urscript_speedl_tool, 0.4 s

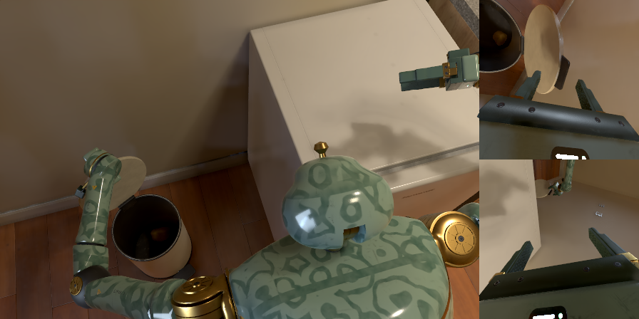R 331 649 505, -92 38 11, -39 -81 -45, 110. L -430 1075 519, -36 84 40, -57 -54 62, 69. Camera 1707, -1 89 45, 100 1 0

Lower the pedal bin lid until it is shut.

speedl(in_tool([0.000, 0.000, 0.000, 0.00, 0.00, 0.00]), a=5) # right
rq_move(0) # right
speedl(in_tool([0.001, -0.027, 0.099, 0.00, 0.00, 0.00]), a=5) # left
rq_move(94) # left
